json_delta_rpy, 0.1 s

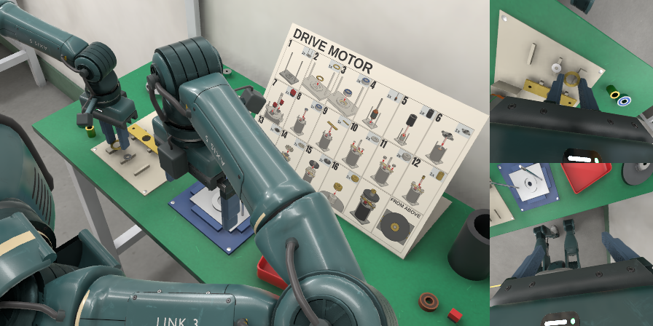R 292 -196 1072, 0 0 -100, 0 -100 0, 110. L 378 210 838, 1 -1 -100, -30 95 -1, 29. Base. Camera 39 -546 1587, 48 49 -73, 72 -70 0

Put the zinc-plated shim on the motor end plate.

{"left": {"position": {"x": -8.5, "y": -19.9, "z": 5.7}, "rotation": {"roll": -0.4, "pitch": -0.2, "yaw": 1.9}, "grip": 0.23}}
